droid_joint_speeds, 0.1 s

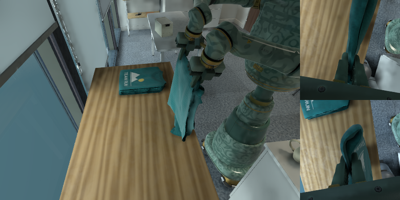R joints 99 9 -98 68 126 -121 22, 541 -98 1213, 11 -30 -95, -97 19 -18, 8. L joints 83 21 -68 63 117 -105 -30, 590 112 1214, 10 -30 -95, -96 20 -17, 8. Torso joints 508. Base. Camera 902 560 1617, -20 -71 -68, -95 31 -4

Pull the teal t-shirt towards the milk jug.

[0.01, -0.03, -0.04, -0.07, 0.02, 0.03, -0.06, 0.94, -0.04, -0.06, 0.13, -0.08, -0.04, -0.11, 0.01, 0.96, 0.071, 0.000, 0.000, 0.00]
